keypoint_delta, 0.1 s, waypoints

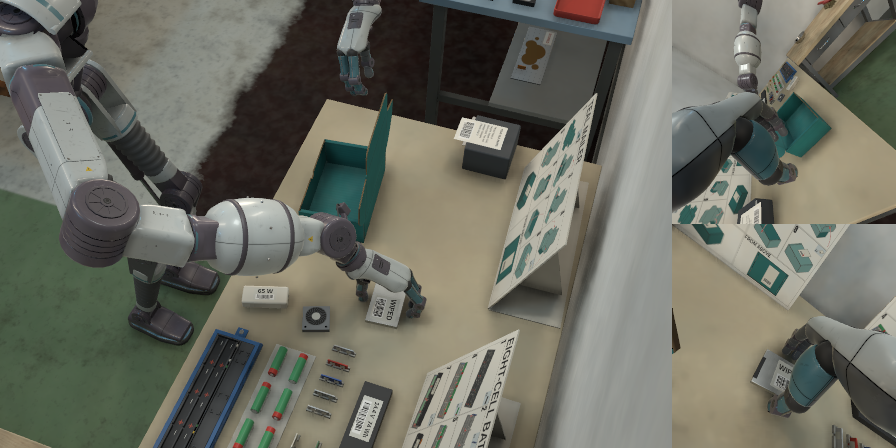R 67 1511 959, 0 100 -1, 96 -1 -27, 85, tips 21 5 153, 30 111 155, 6 111 155. L 23 1341 1466, 21 95 -23, 37 14 92, 57, tips 21 -19 154, 29 -96 155, 6 -96 155. Base. Camera 2352, -2 79 61, 100 3 0

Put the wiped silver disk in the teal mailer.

R500502500500500501500499500t500501500i500500500m500499500 L500500499502501505499500496t499501499i500500500m500500500 B500500500
